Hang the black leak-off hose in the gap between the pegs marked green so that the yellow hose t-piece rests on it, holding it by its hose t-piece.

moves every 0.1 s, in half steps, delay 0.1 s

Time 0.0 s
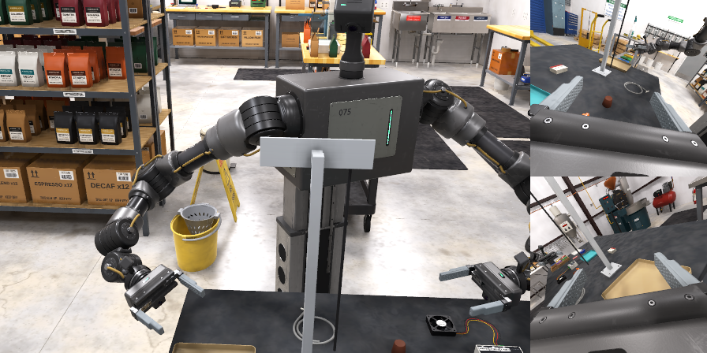C524 R458679459576507436436524427110e424648563 L611679476403507476475493597110e693647554

hold
B499500496
B496500487
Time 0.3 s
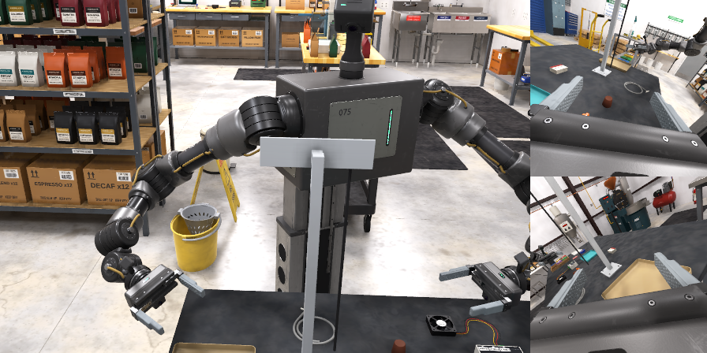C524 R458679459576507436436524427110e424648563 L611679476403507476475493597110e693647554

B493500473
R497500504 B489500460
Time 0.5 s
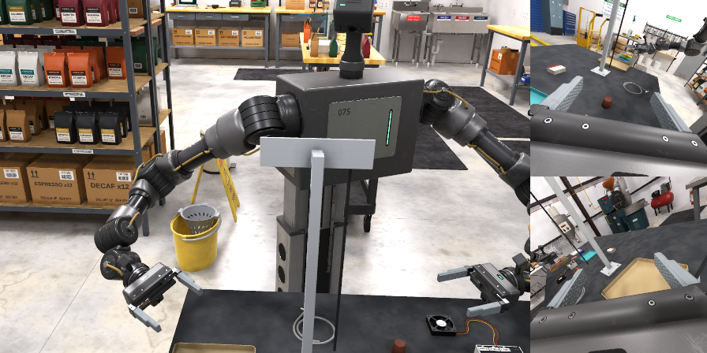C524 R455679462575507434434524429110e424648565 L608679475403507478477493597110e692647553

R495500505 L496498501 B486501449
L496498501 B483501439
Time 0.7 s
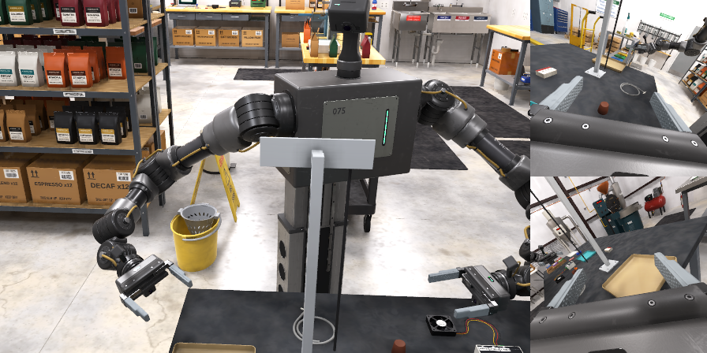C524 R447679471570507429430524433110e423648575 L600679474401507484484493598110e690647547

B481501432
R500498502 B480501426
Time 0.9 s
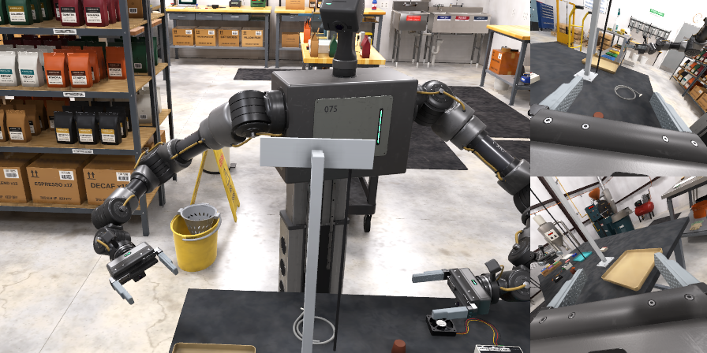C524 R433679490561507421422524442110e421648599 L585679474400507496496493600110e682647533

L500500502 B479502423
B479502424
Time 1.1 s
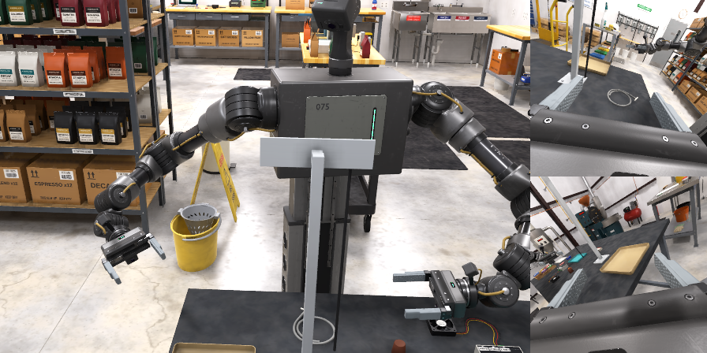C524 R424678504554507416417524449110e422648608 L575678475400507505505493600110e678647528

B480501428
B481501432
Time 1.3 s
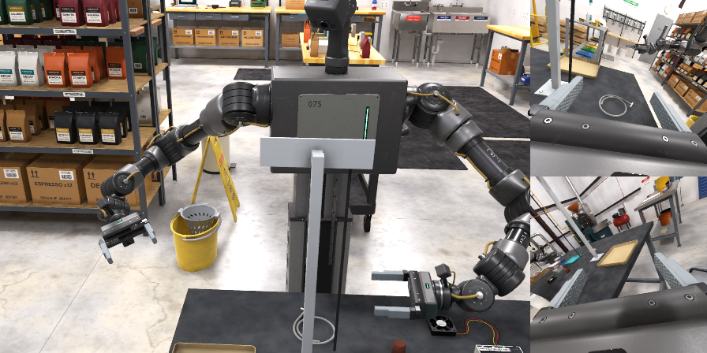C524 R415679524544507410412524459110e425648628 L561678478402507517516493598110e670647518

B483501438
L502500498 B485501446
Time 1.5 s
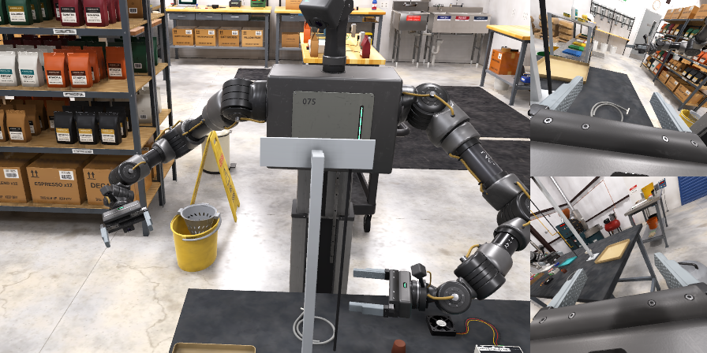C524 R408678541535507407408524468110e429648645 L550679481404507526526493596110e662647510

R500500498 B488501458
R501500496 B492501470
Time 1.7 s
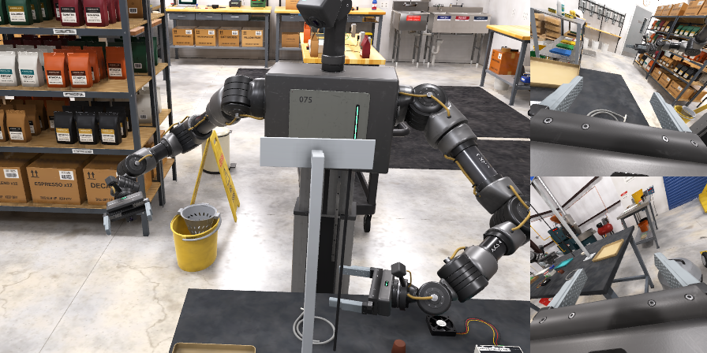C524 R404678558526507404406524476110e436648663 L540678485407507535534493594110e652647503

L502500498 B496500485
R502500492 L505502495
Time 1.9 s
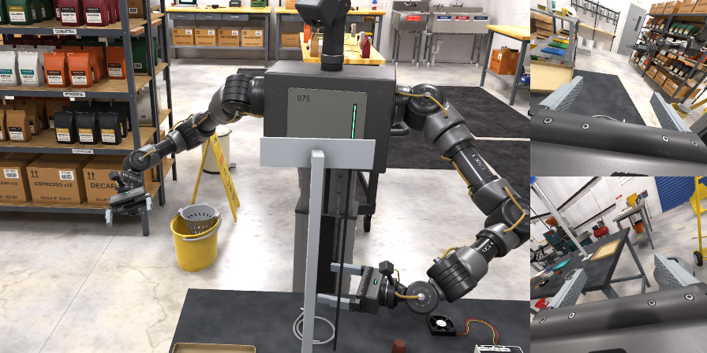C524 R404678562524507403405524478110e437648665 L537678487407507537537493593110e650647502

hold
hold
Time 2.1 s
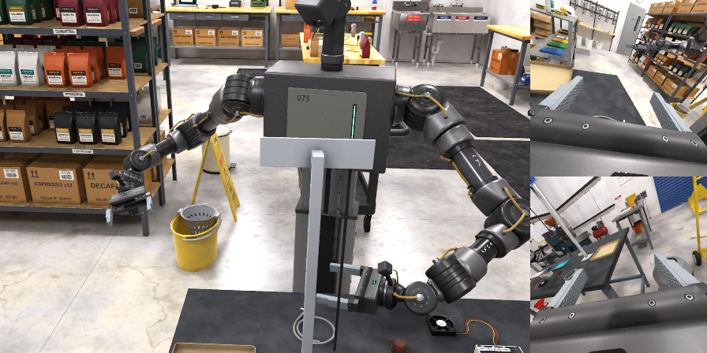C524 R404678562524507403405524479110e438648667 L537679486407507537537493593110e649647501

hold
hold
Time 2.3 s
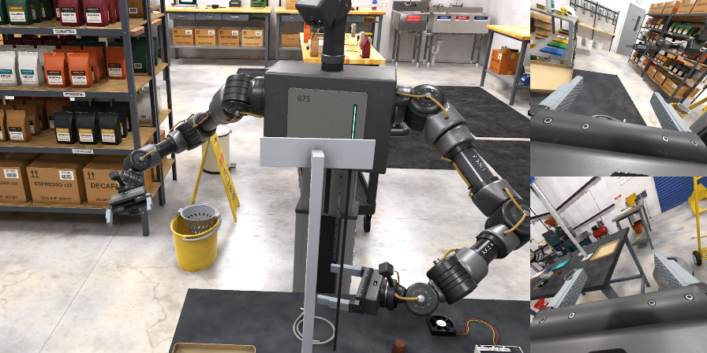C524 R404678562524507403405524479110e438648666 L537679486407507537537493593110e649647501

L498486498503494496500
L499470494505488493494
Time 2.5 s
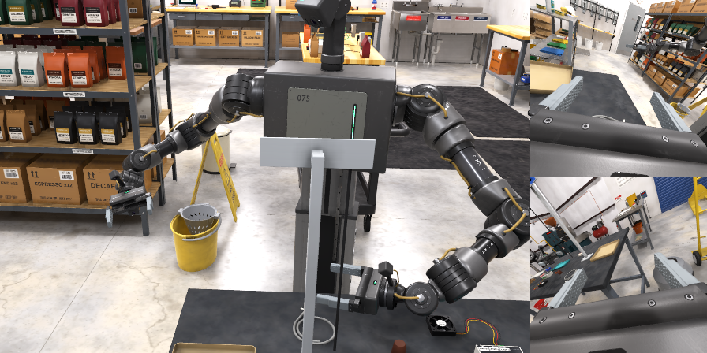C524 R404679562524507403405524479110e438648666 L537678486407507537536493593110e649647501

L500450490507480487500
L498438487509476483490
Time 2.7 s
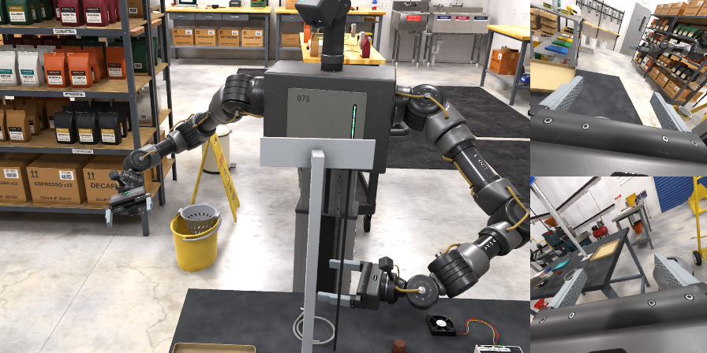C524 R404679562524507403405524479110e438648666 L537675485406509532531489594105e652646502

L496426487510472480500
L497422485512468480495
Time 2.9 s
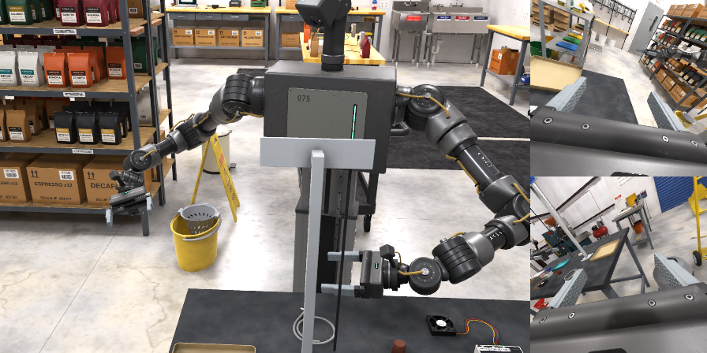C524 R404678562524507403405524478110e438648666 L537666484404516522519483597100e657643504

L499418484512468480500
L499420484512468478496
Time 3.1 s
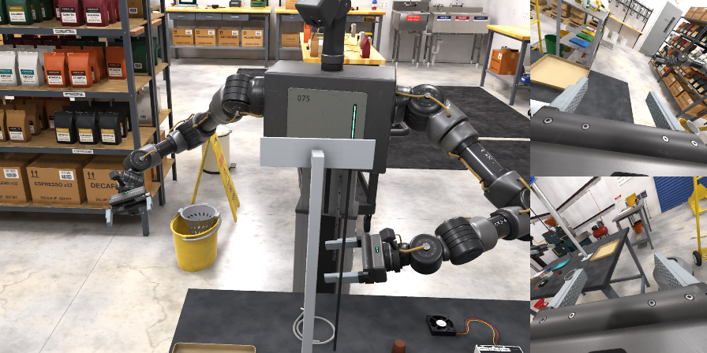C524 R404679562524507403405524479110e438648666 L536660483403521514509479597095e659642504

L499420484512468478500
L499420484512468478495
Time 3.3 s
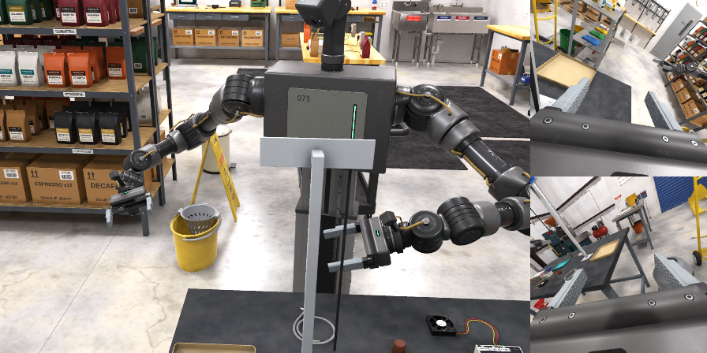C524 R404678562524507403405524479110e438648666 L536650480405530501493474596091e661635501

L499420484512468478500
L499420485512468478496
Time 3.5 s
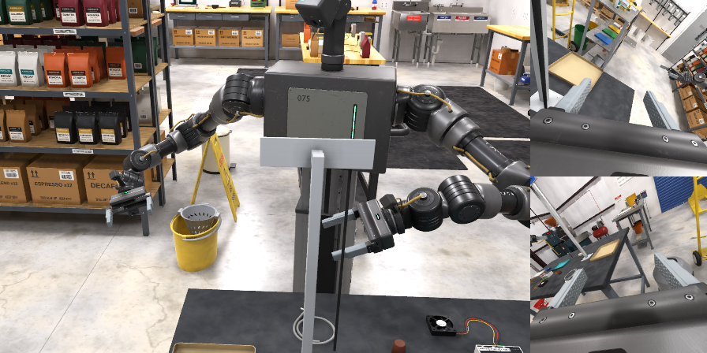C524 R404678562524507403405524479110e438648666 L536643479407536494483471594086e661632499

L499422485512468478500
L501420484512468478495
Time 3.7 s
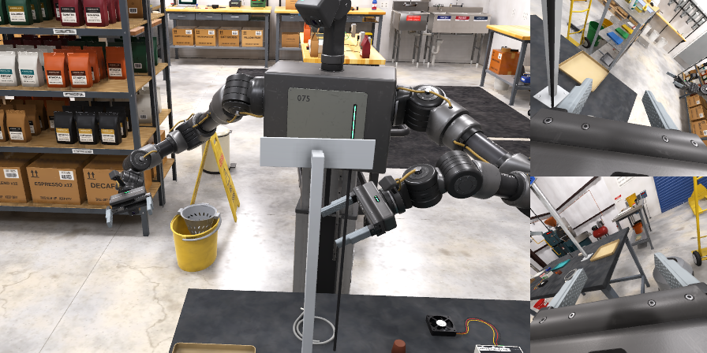C524 R404679562524507403405524479110e438648666 L536636478411543486471469590082e659624494

L501420484512468478500
L501420484512468478496
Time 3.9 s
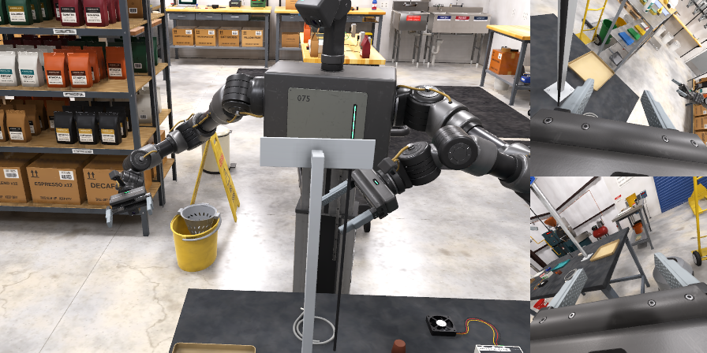C524 R404678562524507403405524479110e438648666 L537625476418552476455468584077e652608486

L503422484514468478500
L503420484515468476495e438348482
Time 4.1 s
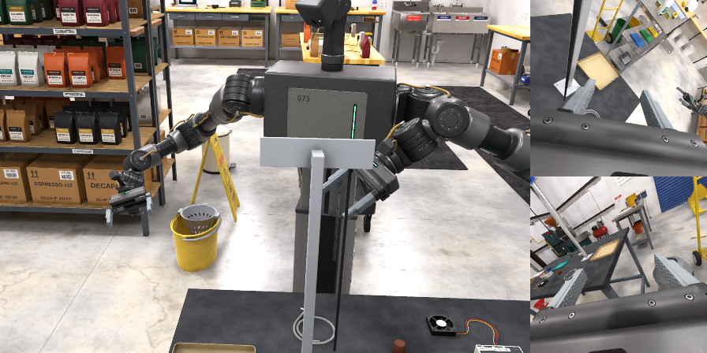C524 R404679562524507403405524479110e438648666 L537619474423557471447468579073e648601484

L503420484513468476500e443332501
L503420484513468476495e447330520
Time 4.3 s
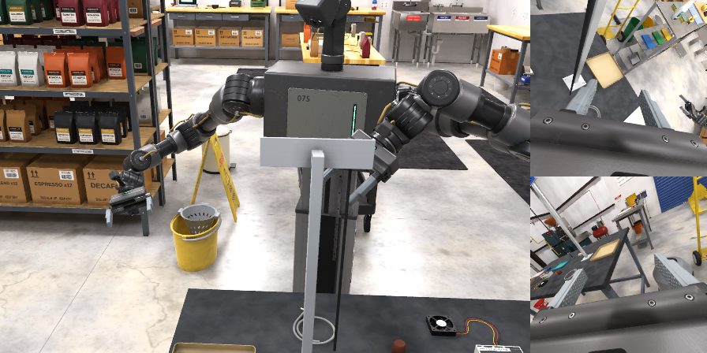C524 R404679562524507403405524479110e438648666 L537611473431564466436469570068e642587482

L505420485512468478500e448338537
L505420485512468478496e448350549
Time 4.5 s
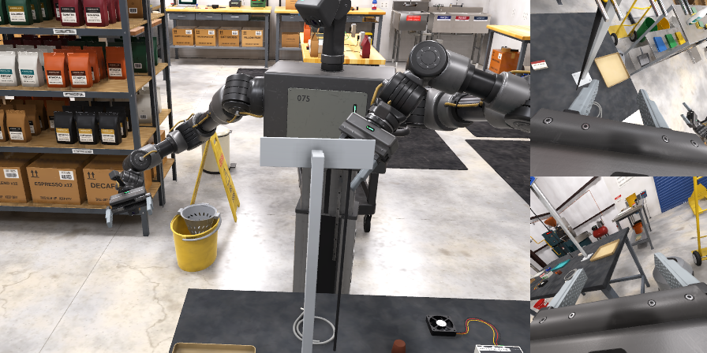C524 R404679562524507403405524479110e438648666 L537603471441571462426471561063e637570484

L505420483512468478500e442362558
L505420483512468478500e436374565
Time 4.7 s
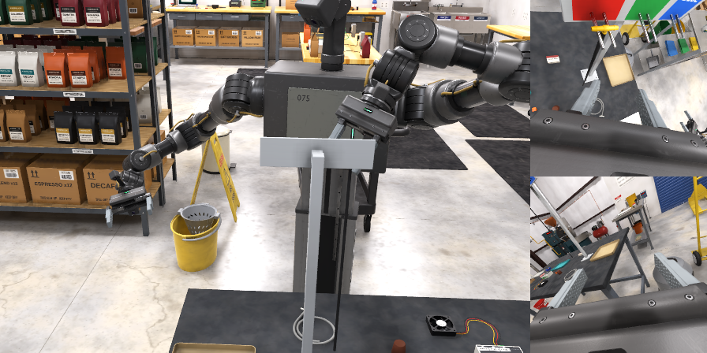C524 R404679562524507403405524479110e438648666 L538593469454578459416476548059e629547491

L506420481512468478500e431384572
L504420478512468478500e421394581
